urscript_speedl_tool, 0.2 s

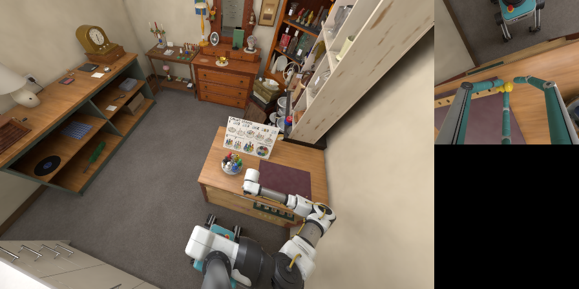R 252 1099 306, 18 98 -2, -38 8 92, 28, tips 0 -15 200, 22 13 199, -18 9 201. Base. Camera 1957, 0 84 55, 100 0 0

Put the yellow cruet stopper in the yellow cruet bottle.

speedl(in_tool([-0.131, 0.012, -0.045, 0.05, -0.54, -1.76]), a=5)
rq_move(237)
set_thumb([0.000, 0.000, 0.000])
set_index([0.000, 0.000, 0.000])
set_middle([0.000, 0.000, 0.000])
set_base([0.000, 0.000, 0.00])
